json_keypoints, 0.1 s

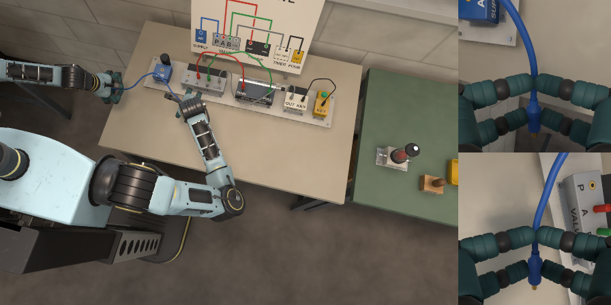R 452 -199 108, 41 30 -86, 91 -22 36, 0, tips 19 -7 109, 19 8 109, -19 12 108, -19 -12 108. L 452 73 104, 37 -25 -89, -93 -12 -35, 0, tips 19 7 109, 19 -8 109, -19 -12 108, -19 12 108. Base. Camera 22 -465 1136, 27 6 -96, 24 -97 0
{"right": {"points": [402.2, -235.5, 211.4, 442.9, -197.0, 104.8, 461.0, -201.3, 112.0], "thumb": [18.6, -6.7, 108.8], "index": [18.6, 8.2, 108.8], "middle": [-18.6, 12.1, 108.2], "ring": [-18.6, -11.8, 108.0]}, "left": {"points": [407.6, 102.8, 211.1, 442.7, 71.7, 100.2, 461.3, 74.0, 107.2], "thumb": [18.6, 6.8, 108.7], "index": [18.6, -8.0, 108.7], "middle": [-18.6, -12.3, 108.0], "ring": [-18.6, 11.6, 107.8]}, "base": [0.0, 0.0, 0.000]}

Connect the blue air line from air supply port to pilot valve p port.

{"right": {"points": [414.8, -239.6, 208.4, 461.8, -180.9, 114.3, 479.8, -187.8, 121.3], "thumb": [18.6, 0.3, 103.5], "index": [18.6, -2.7, 100.5], "middle": [-18.6, 2.2, 101.0], "ring": [-18.6, -1.9, 101.0]}, "left": {"points": [423.4, 98.7, 210.7, 461.2, 49.7, 107.4, 479.6, 53.7, 114.2], "thumb": [18.6, 0.0, 103.6], "index": [18.6, 2.8, 100.5], "middle": [-18.6, -2.6, 100.9], "ring": [-18.6, 2.0, 100.9]}, "base": [0.0, 0.1, 0.000]}
